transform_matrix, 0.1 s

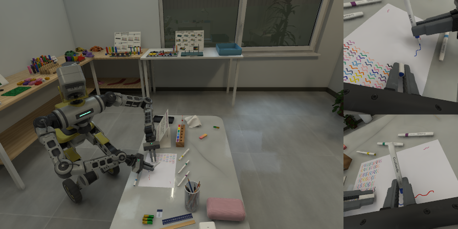R 546 121 42, 54 61 -58, 64 -74 -18, 10. L 483 199 16, 58 -46 -67, -62 -78 0, 10. Base. Camera 1241 -480 919, -57 66 -49, 77 63 -4
right matrix: 0.541 0.644 0.541 0.546 0.275 -0.744 0.609 0.121 0.795 -0.180 -0.579 0.042; gripper: 0.010
left matrix: 0.522 -0.621 0.585 0.483 -0.413 -0.784 -0.464 0.199 0.746 0.001 -0.666 0.016; gripper: 0.010
base: 0.000 0.000 0.000

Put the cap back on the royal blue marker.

right matrix: 0.540 0.644 0.541 0.547 0.277 -0.744 0.609 0.115 0.795 -0.179 -0.580 0.042; gripper: 0.000
left matrix: 0.532 -0.620 0.577 0.481 -0.419 -0.785 -0.457 0.200 0.736 0.001 -0.677 0.010; gripper: 0.000
